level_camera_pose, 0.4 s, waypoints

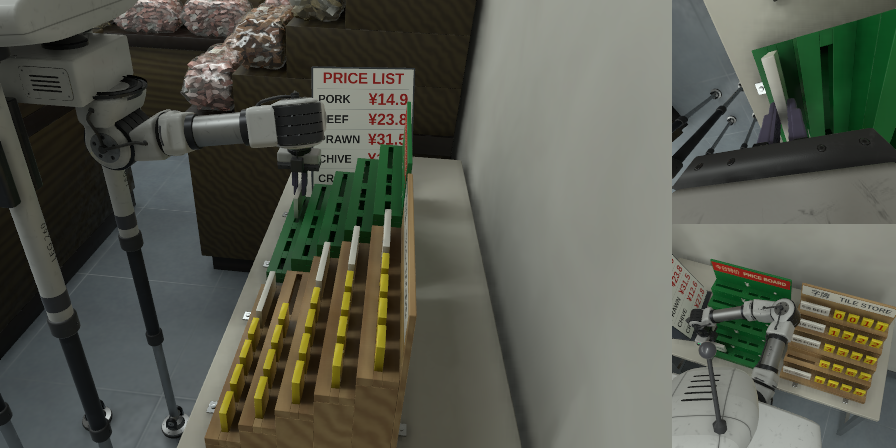R -78 693 1253, 1 100 0, 99 -1 -12, 11. Base. Camera 783, 2 54 84, 100 -3 0
R480673563501600500599499488011 B500500500

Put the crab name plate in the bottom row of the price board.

R480674562501600500599499488000
